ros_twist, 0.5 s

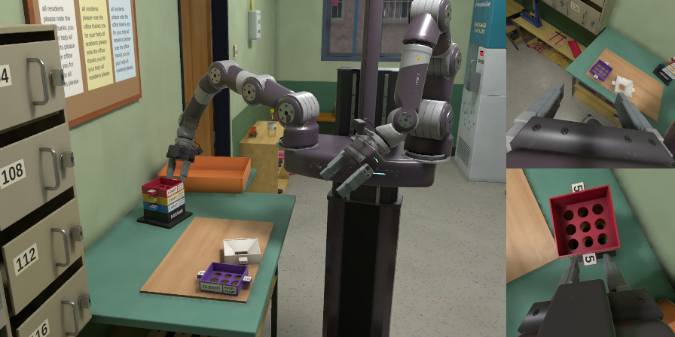R -20 -673 926, 47 -4 -88, -10 -100 0, 47. L 335 -14 1110, 39 -64 -66, -82 -57 8, 94. Base. Camera 1483 212 1515, -89 -34 -30, -36 93 0

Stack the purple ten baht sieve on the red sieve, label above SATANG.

right_twist: {linear: {x: 0.087, y: 0.067, z: 0.073}, angular: {x: -0.01, y: 0.00, z: -0.31}}
right_gripper: {position: 0.047}
left_twist: {linear: {x: 0.000, y: 0.000, z: 0.000}, angular: {x: 0.00, y: 0.00, z: 0.00}}
left_gripper: {position: 0.094}
cmd_vel: {linear: {x: 0.000, y: 0.000}, angular: {z: 0.000}}
